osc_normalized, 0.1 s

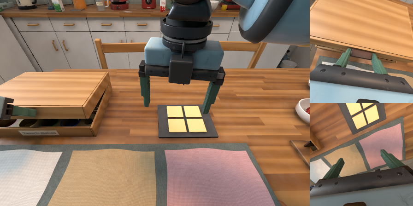R 466 10 212, 0 0 -100, 0 -100 0, 110. L 447 430 127, 60 11 -79, 18 -98 0, 60. Base. Head 10 42. Camera 242 15 411, 73 13 -67, 17 -98 0

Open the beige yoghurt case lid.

[0.000, 0.000, 0.000, 0.000, 0.000, 0.000, -1.00, 0.024, 0.004, 0.069, 0.000, 0.000, 0.000, 0.09, 0.000, 0.000, 0.000, 0.000, 0.000]
